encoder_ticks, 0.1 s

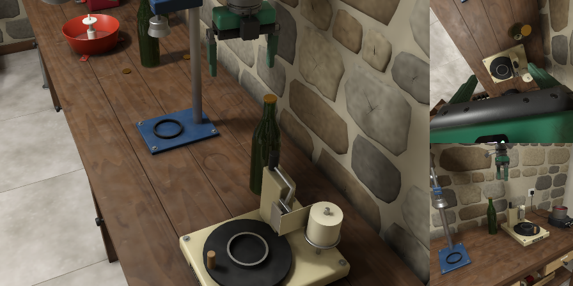R joints 79 52 -89 103 53 -99 77, 423 -179 436, 0 0 -100, 84 55 0, 110. Torso joints 514. Base. Camera 616 -997 935, -22 73 -64, 96 29 0
2948,2643,1036,3217,2653,926,2927,110,514,0,0,2048

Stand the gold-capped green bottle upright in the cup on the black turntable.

2950,2642,1036,3218,2653,926,2927,110,514,20,-22,2095
